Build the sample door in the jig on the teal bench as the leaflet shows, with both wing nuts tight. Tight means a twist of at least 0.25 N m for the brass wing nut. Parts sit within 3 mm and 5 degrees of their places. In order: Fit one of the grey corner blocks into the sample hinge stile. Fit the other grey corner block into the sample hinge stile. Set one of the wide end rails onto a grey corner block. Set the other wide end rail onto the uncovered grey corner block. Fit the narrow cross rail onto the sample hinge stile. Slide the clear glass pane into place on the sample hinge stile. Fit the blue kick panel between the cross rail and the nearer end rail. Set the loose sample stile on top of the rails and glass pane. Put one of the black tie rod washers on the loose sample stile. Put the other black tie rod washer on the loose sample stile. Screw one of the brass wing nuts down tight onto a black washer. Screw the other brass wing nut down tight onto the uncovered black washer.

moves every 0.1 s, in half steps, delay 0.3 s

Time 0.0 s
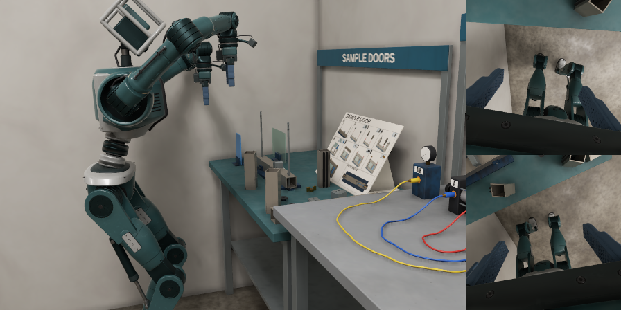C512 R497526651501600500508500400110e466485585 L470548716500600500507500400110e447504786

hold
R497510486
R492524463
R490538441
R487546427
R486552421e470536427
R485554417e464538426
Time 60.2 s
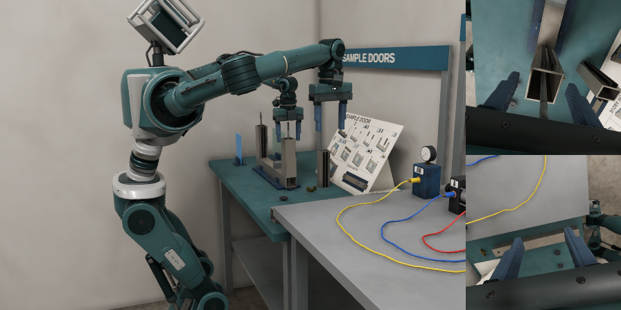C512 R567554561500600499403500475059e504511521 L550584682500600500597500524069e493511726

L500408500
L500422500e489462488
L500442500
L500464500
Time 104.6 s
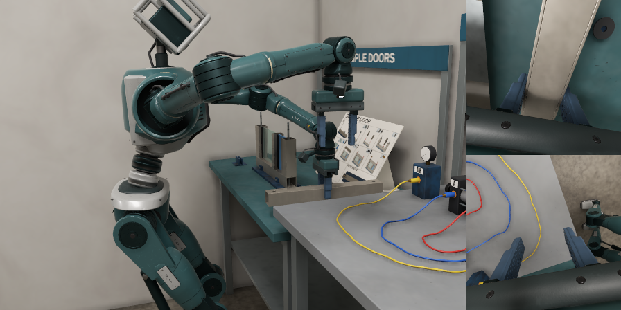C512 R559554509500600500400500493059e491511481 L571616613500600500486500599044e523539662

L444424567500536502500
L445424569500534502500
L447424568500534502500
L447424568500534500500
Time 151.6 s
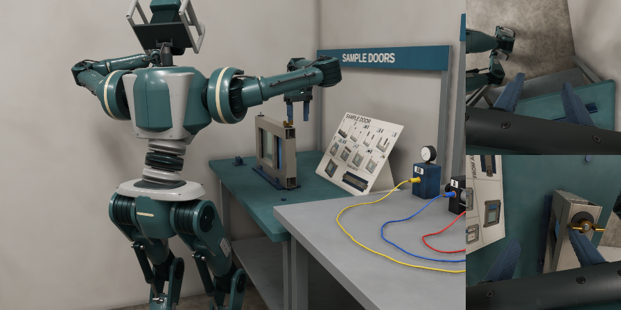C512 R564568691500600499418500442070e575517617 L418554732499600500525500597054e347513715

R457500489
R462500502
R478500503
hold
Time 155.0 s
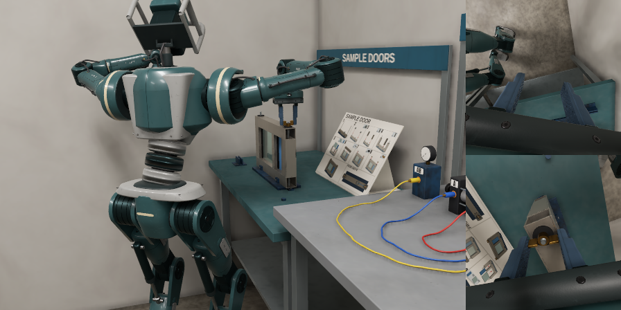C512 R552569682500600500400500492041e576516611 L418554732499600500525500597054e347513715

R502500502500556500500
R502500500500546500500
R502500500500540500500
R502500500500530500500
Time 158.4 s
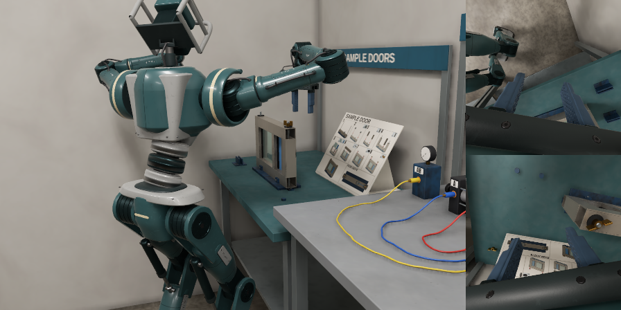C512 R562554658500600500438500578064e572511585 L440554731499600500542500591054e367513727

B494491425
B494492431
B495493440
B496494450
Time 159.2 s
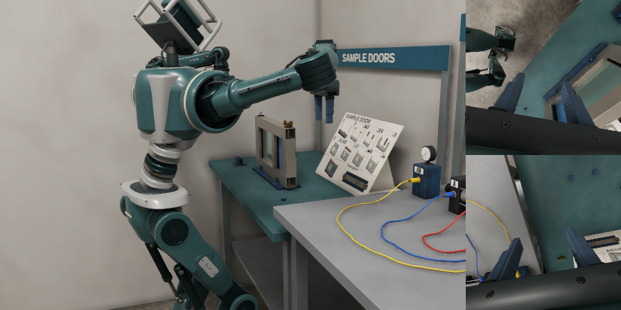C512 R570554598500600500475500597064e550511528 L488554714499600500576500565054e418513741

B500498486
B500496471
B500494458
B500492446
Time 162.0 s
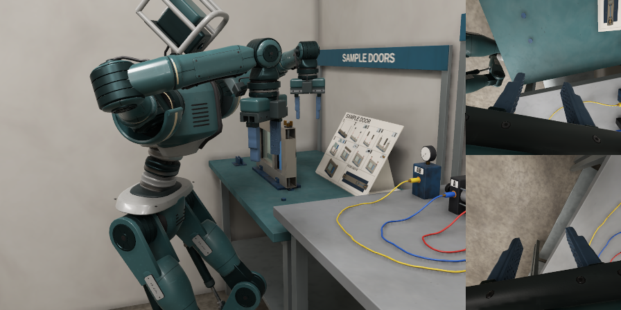C512 R513554483500600500565500576064e446511460 L560554617500600501597500476054e540513691

B505492431
B505493439
B505495449
B504496460
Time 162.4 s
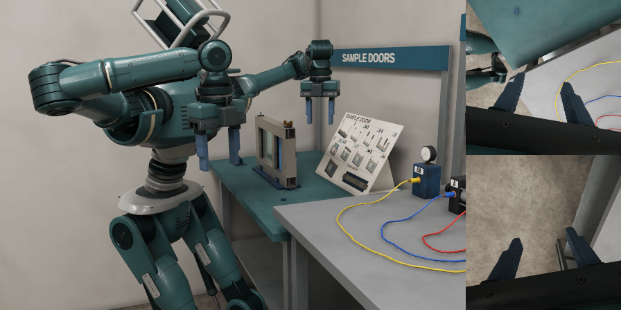C512 R488554468500600500580500560064e417511460 L564554588500600501589500455054e561513664

B502497473
B501498486
hold
hold
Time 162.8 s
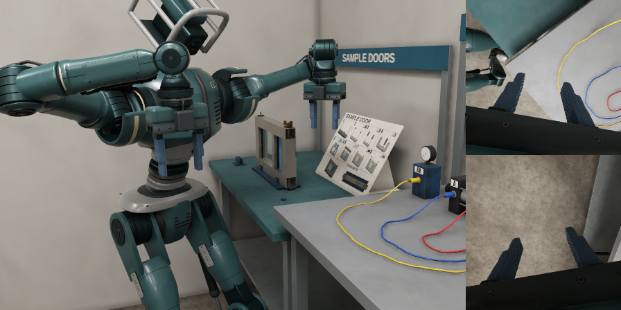C512 R471554461500600500588500548064e398511464 L563554569500600501582500443054e572513643

L524500519500500500486 B500500500
L551500538
L571500555
L581502563
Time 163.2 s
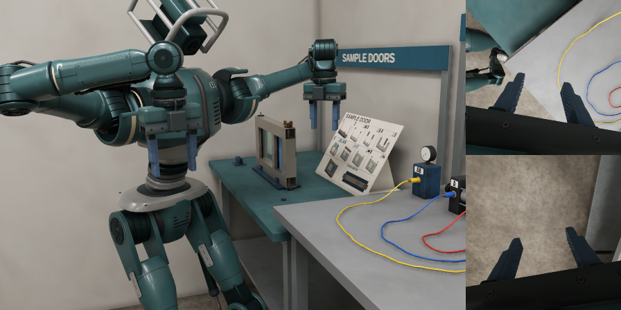C512 R469554461500600500588500547064e395511465 L563554568500600501581500442054e573513640

L586502568
L585500566
L585500566
L583500566
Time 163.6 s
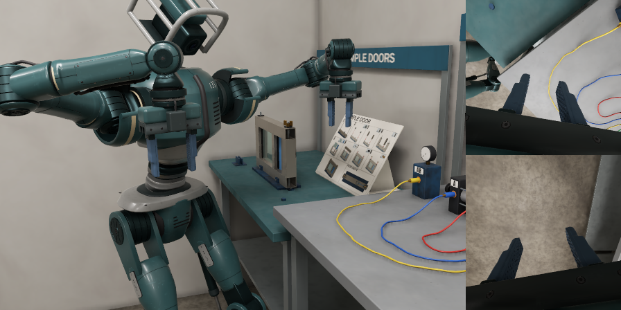C512 R469554461500600500588500547064e395511465 L576554577500600500581500442040e570519649

L584500568
L582500571
L579500573
L575502576
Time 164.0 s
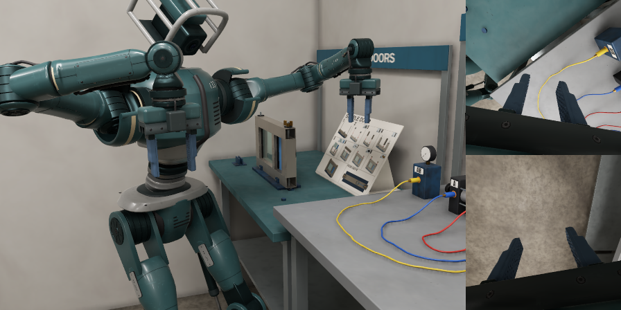C512 R469554461500600500588500547064e395511465 L596554593500600500581500442040e567523656

L570508579500494500500
L563520579500488500500
L555544566500478498500
L549570549502468498500
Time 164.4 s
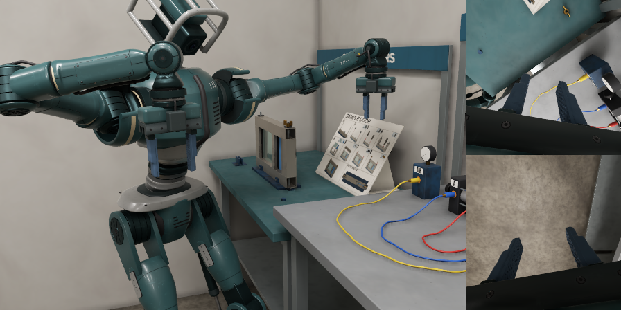C512 R469554461500600500588500547064e395511465 L612554608499600500581501442040e565526659

L543586532502462500500
L537594523500460500500
L533596513500462498500
L531596512502462498500e506502489
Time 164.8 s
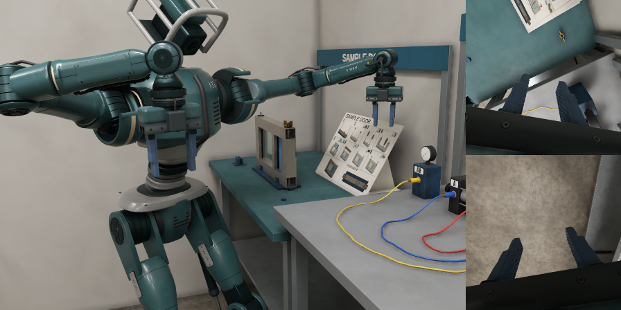C512 R469554461500600500588500547064e395511465 L622563620499600500589501454040e564528662

L532596508500462498500e512500481
L532598506500462498500e515502474
L530600506500462498500e520508467
L530596506500464498500e525512462
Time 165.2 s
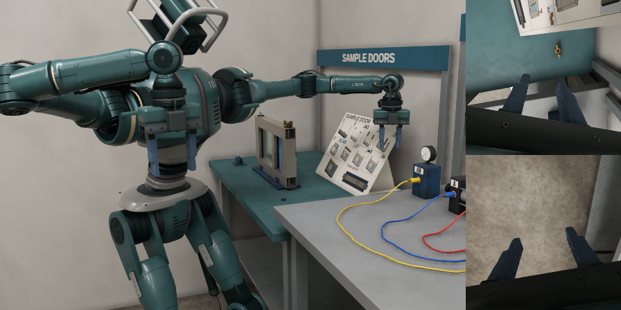C512 R469554461500600500588500547064e395511465 L630583624499600500598501481040e565529660

L530590506500466498500e527518455
L527584504500468498500e525520452
L521564502500476498500
L513542501500484498500
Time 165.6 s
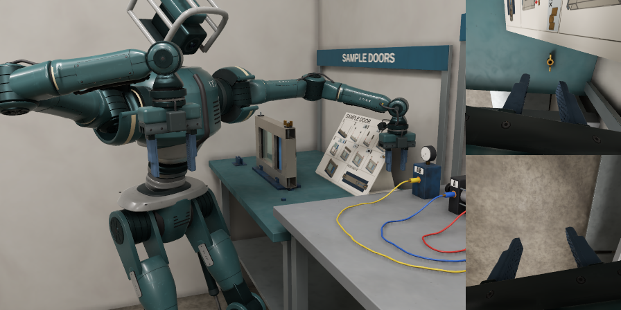C512 R469554461500600500588500547064e395510465 L637606626499600500599501511040e569531653

L506520501
hold
L500500500500500500500
hold
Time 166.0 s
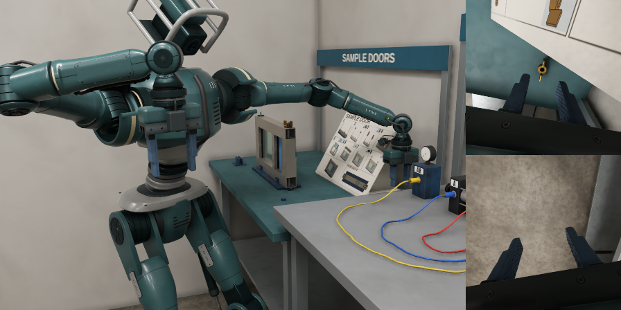C512 R469554461500600500588500547064e395511465 L641618626500600500596500527040e573535645

L500502500
L498520498498498500500
L498540498498496500500
L498546498
L500542498500498500500
L500538500
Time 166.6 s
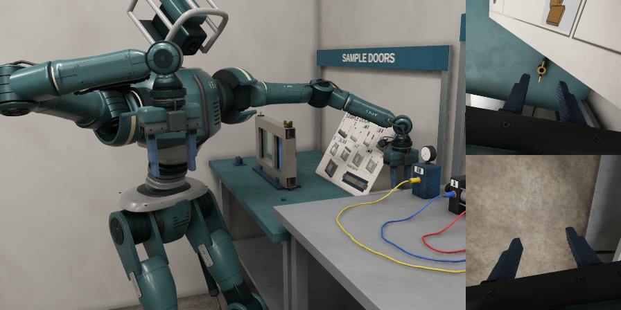C512 R469554461500600500588500547064e395511465 L641620626500600500596500528040e574536644

L500538500
L500530500
L500518500
L500508500
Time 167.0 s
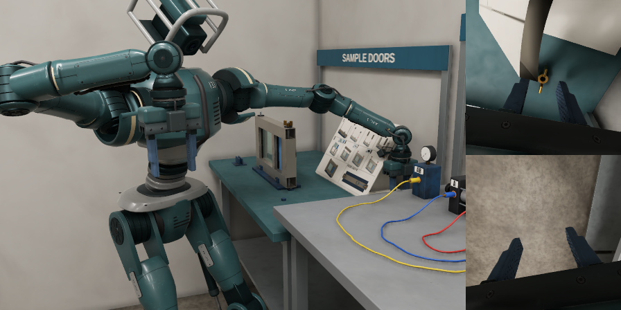C512 R469554461500600500588500547064e395511465 L640629626499600499596501529040e575541640

hold
hold
hold
L500500500500500500468
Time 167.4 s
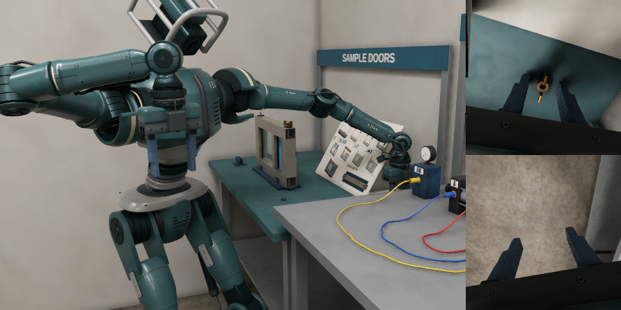C512 R469554461500600500588500547064e395511465 L640633626500600499596501529040e575543638

hold
hold
hold
hold
hold
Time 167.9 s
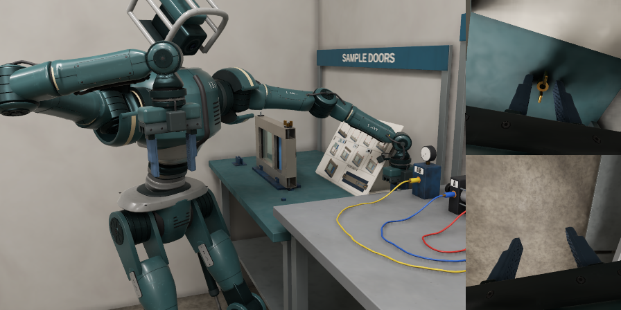C512 R469554461500600500588500547064e395511465 L640633626500600499596501529027e575544638

hold
hold
L500484500
L498454500
L495424497
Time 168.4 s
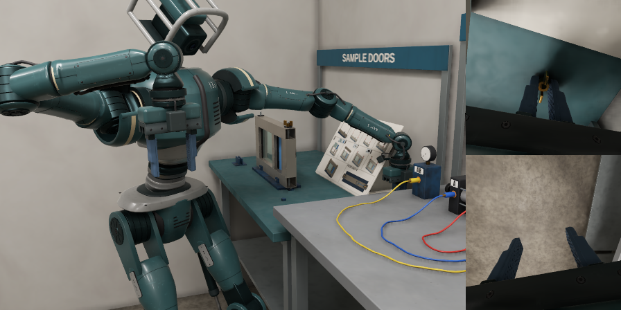C512 R469554461500600500588500547064e395511465 L640633626500600499596501529015e575544638

L490406492
L485398485500498502500
L480396484
L480394482500494502500
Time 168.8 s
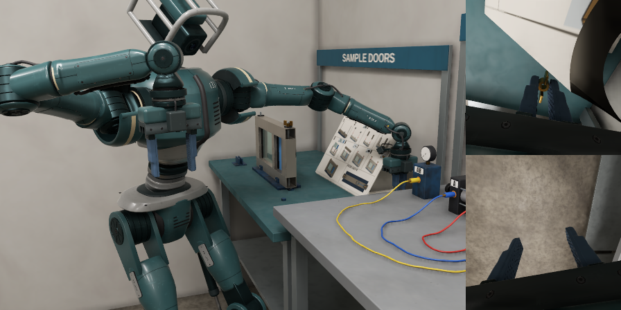C512 R469554461500600500588500547064e395511465 L640622625500600499596500529015e574538643

L480396482498490502500
L481398479498490502500
L482396481500490502500
L480396482502488502500
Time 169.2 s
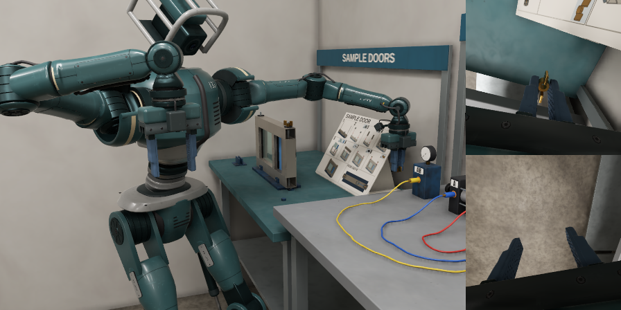C512 R469554461500600500588500547064e395511465 L636600622500600499595500532015e570531652

L479396480500488500500e496478503
L479398478500488500500e500476498
L476400474500490502500e502476491
L467410468500490502500e504482491
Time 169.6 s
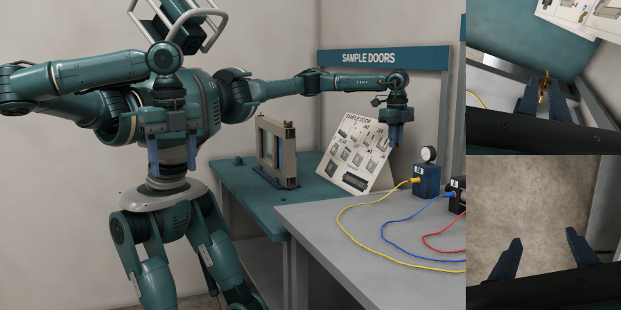C512 R469554461500600500588500547064e395511465 L632578618499600499592501540015e568528656

L459428460500490500500e503484493
L457456460500490500500e498488500
L464482465
L477498478500496502500
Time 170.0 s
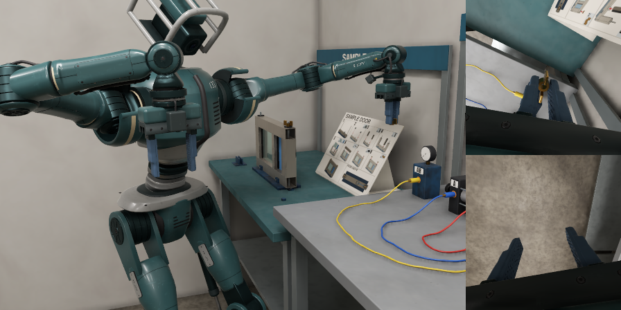C512 R469554461500600500588500547064e395511465 L627560613499600499589501546015e568523655

L490502490
hold
hold
hold
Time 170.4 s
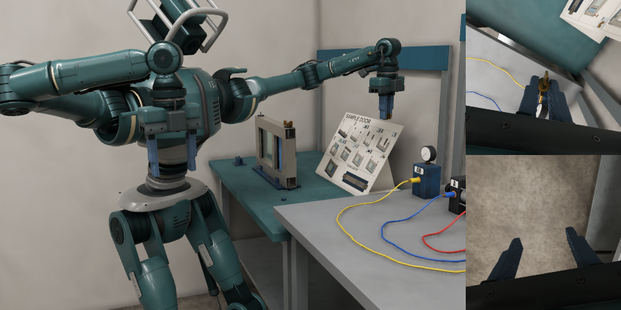C512 R469554461500600500588500547064e395511465 L619554607499600500586501550015e567522655

B500500502
B500501508
B500501518
B499502528
B499502537
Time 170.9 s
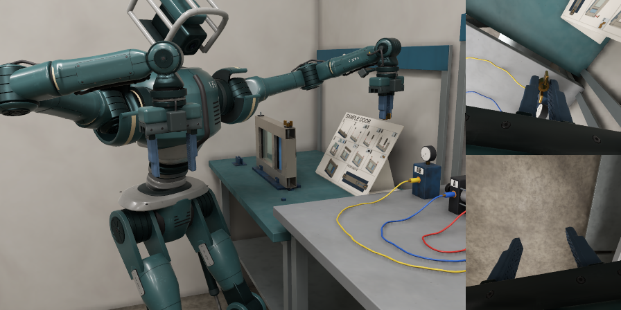C512 R469554461500600500588500547064e395511465 L619554607499600500586501551015e567521655

B499503546
B499503554
B498504562
B498504568
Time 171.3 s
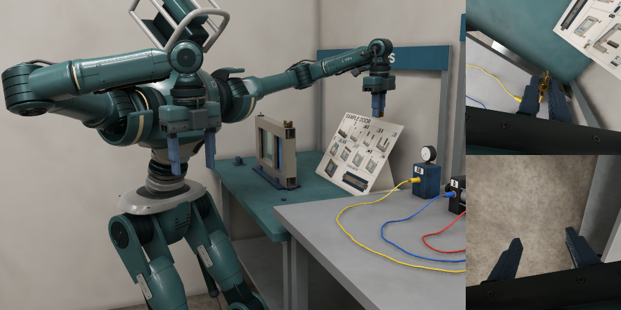C512 R480554463500600500584500555064e404511462 L617554622499600499581501558015e562521664

B498505572
B499505578
B498505581
B498505584
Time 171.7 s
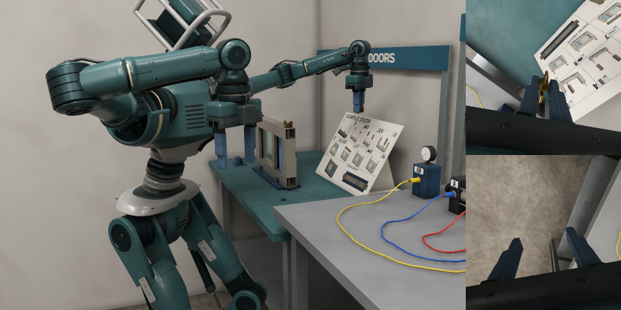C512 R503554472500600500572500569064e427511457 L608554654499600499569501572015e547522684

B498505584
B498505583
B498505583
B498505580
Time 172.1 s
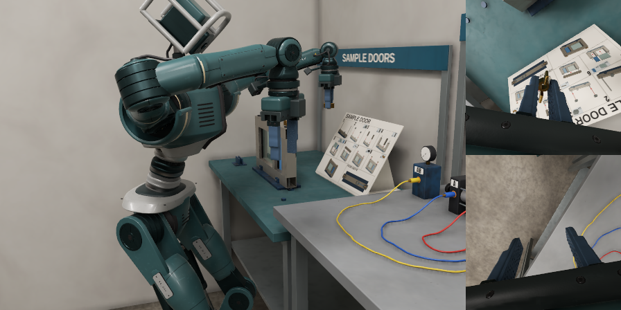C512 R529554490500600500554500584064e458511456 L588554691500600499550501587015e522522706

B498505577
B498505572
B499504567
B499504561
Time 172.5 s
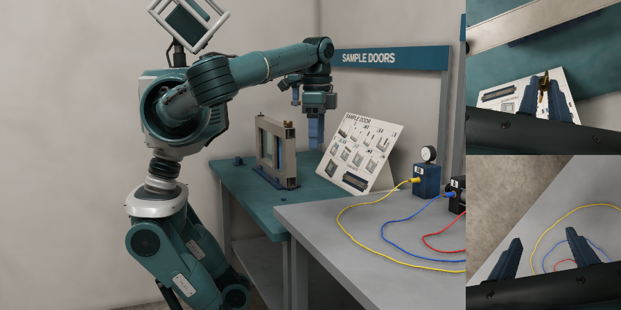C512 R550554513500600500532500595064e490511464 L559554722500600499528501596015e492522721

B499503552
B499503544
B499502536
B499502528
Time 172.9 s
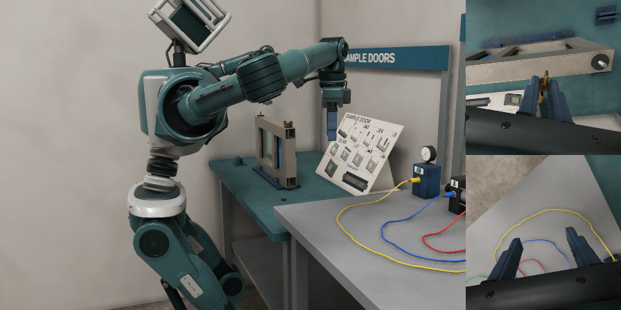C512 R562554535500600500514500599064e514511476 L532554742500600499509501600015e465522728

B500501517
B500501507
hold
hold
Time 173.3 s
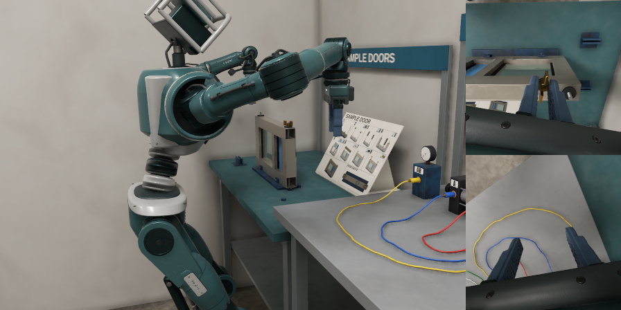C512 R567554546500600500505500600064e526511484 L518554749500600499500501600015e449522729

hold
hold
L509508512500490500500
L518516527500480500500
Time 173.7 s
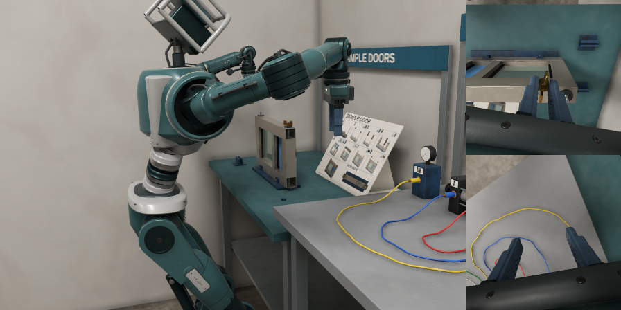C512 R567554547500600500503500600064e527511485 L516554750500600499499501600015e447521730

L524520536502476500500
L524520538502474500500
L519516531502478500500
L512512520502484500500
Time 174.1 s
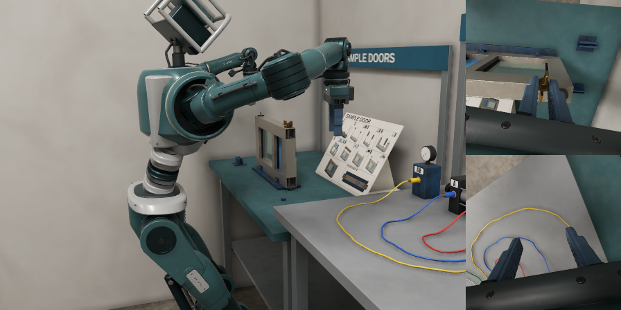C512 R567554547500600500503500600064e527511485 L518556754500600499490501599015e449521730

L506506509
L503502504
hold
hold
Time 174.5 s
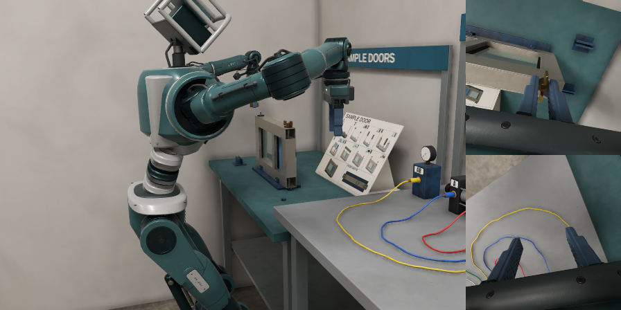C512 R567554547500600500503500600064e527511485 L522560759500600500476500597015e454520729

L515500515
L531502530
L538508533
L530514528
L516518517
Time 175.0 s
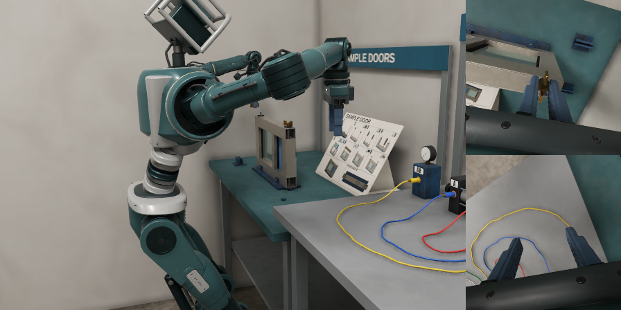C512 R567554547500600500503500600064e527511485 L523560761500600500476500597015e456519729

L506522507
L500520502
L500516500
hold
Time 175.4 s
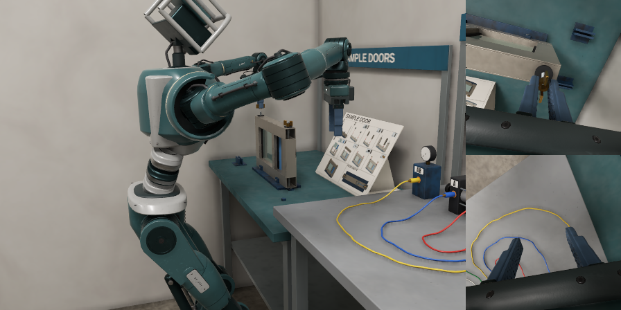C512 R567554547500600500503500600064e527511485 L529562766500600500476500597015e466518727

hold
L500500500
hold
hold
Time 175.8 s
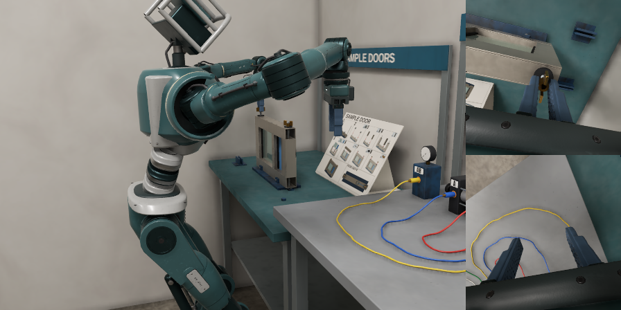C512 R567554547500600500503500600064e527511485 L529566766500600500476500597015e465519728

L500504500
L500508500
L500508500
L500508500
L500506500
L500506498498502500500
